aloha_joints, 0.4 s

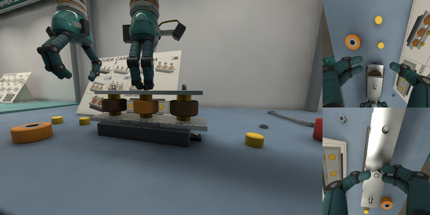R joints 136 23 -78 82 -72 91 76, 425 129 103, 0 -1 -100, -97 -22 0, 21, tips 0 -20 130, 12 18 130, -12 19 131. L joints 125 99 -76 117 -68 97 47, 425 321 135, 1 -1 -100, 100 0 1, 58, tips 0 38 136, 12 -37 137, -12 -37 137. Torso joints 368. Base. Camera 182 25 100, 95 27 -14, 27 -96 0
[2.180, 1.731, -1.330, 2.042, -1.183, 1.696, 0.825, 0.46, 0.000, 0.038, 0.136, 0.012, -0.037, 0.137, -0.012, -0.037, 0.137, 2.376, 0.400, -1.362, 1.428, -1.252, 1.588, 1.322, 0.17, 0.000, -0.020, 0.130, 0.012, 0.018, 0.130, -0.012, 0.019, 0.131, 0.368, 0.000, 0.000, 0.000]

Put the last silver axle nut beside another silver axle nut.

[2.180, 1.731, -1.331, 2.042, -1.184, 1.696, 0.825, 0.46, 0.000, 0.038, 0.136, 0.012, -0.037, 0.138, -0.012, -0.038, 0.137, 2.436, 0.415, -1.447, 1.437, -1.182, 1.521, 2.237, 0.17, 0.000, -0.020, 0.130, 0.012, 0.018, 0.130, -0.012, 0.018, 0.131, 0.368, 0.000, 0.000, 0.000]
